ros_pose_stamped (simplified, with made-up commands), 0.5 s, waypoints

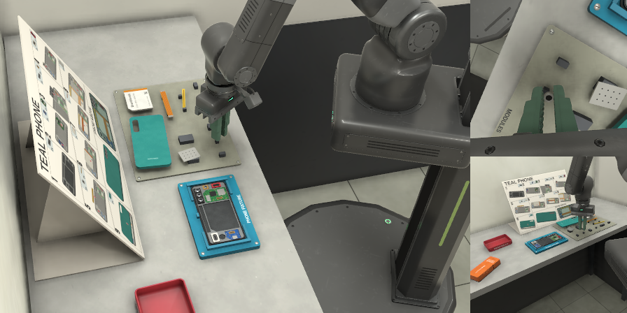R 410 142 40, 0 0 -100, 53 85 0, 11. Camera 285 1229 1060, 6 -71 -71, -99 -14 6
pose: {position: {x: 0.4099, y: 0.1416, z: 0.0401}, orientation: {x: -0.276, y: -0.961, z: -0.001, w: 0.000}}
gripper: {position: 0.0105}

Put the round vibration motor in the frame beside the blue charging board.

pose: {position: {x: 0.3792, y: 0.2998, z: 0.0525}, orientation: {x: 0.012, y: -1.000, z: -0.017, w: 0.004}}
gripper: {position: 0.0079}
